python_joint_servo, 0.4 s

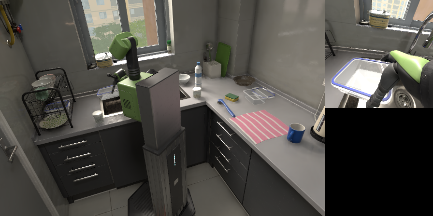R joints 31 16 112 -98 56, 610 -266 990, 38 24 -89, 64 -77 6, 96, tips 15 -23 117, 21 115 119, 4 111 122, -13 112 119. Torso joints 668. Base. Camera -719 724 1710, 55 -66 -51, -80 -60 -8
arm.servo_j([0.538, 0.279, 1.958, -1.710, 0.977])
arm.gripper.move(0.096)
arm.move_thumb(0.015, -0.023, 0.117)
arm.move_index(0.021, 0.115, 0.119)
arm.move_middle(0.004, 0.111, 0.122)
arm.move_ring(-0.013, 0.112, 0.119)
torso.move(0.668)
base.move(0.000, 0.000, 0.000)

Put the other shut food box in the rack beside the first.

arm.servo_j([0.535, 0.280, 1.968, -1.714, 0.979])
arm.move_thumb(0.016, 0.015, 0.125)
arm.move_index(0.019, 0.085, 0.126)
arm.move_middle(0.007, 0.102, 0.124)
arm.move_ring(-0.011, 0.110, 0.119)
base.move(0.084, 0.005, 0.116)
